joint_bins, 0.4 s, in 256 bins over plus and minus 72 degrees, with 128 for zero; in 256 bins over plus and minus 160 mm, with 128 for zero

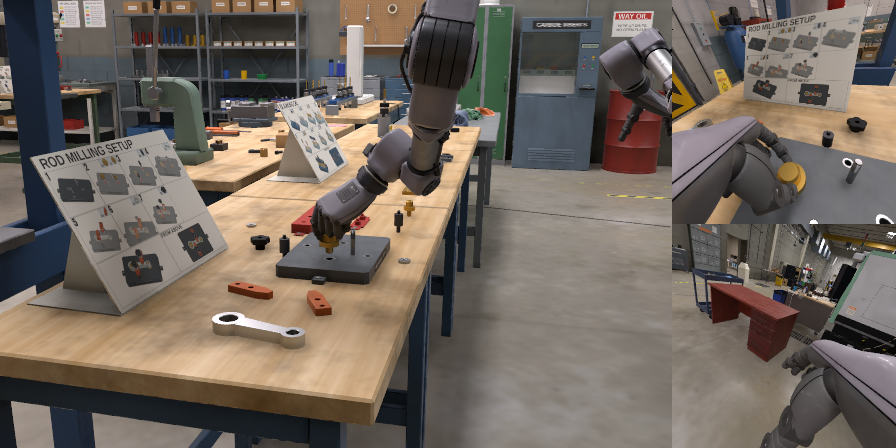R joints -6 2 123 141 96 -95, 419 -300 241, 34 -7 -94, -2 -100 7, 96, tips 15 -12 123, 26 105 124, 5 106 125, -16 106 122, -40 102 103. L joints -48 14 99 -39 -58 157, 118 463 78, 43 13 -89, 41 -91 6, 12, tips 13 -29 124, 22 -67 126, 5 -45 64, -12 -43 57, -28 -40 51. Torso joints 737. Base. Camera -1193 472 440, 97 -1 -25, -1 -100 0

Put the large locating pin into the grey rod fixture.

128 128 128 128 128 128 255 128 128 128 128 128 128 128 128 128 128 128 128 128 128 128 128 128 127 129 129 128 0 129 127 128 128 128 128 128 128 127 128 128 127 128 128 128 128 128 128 128
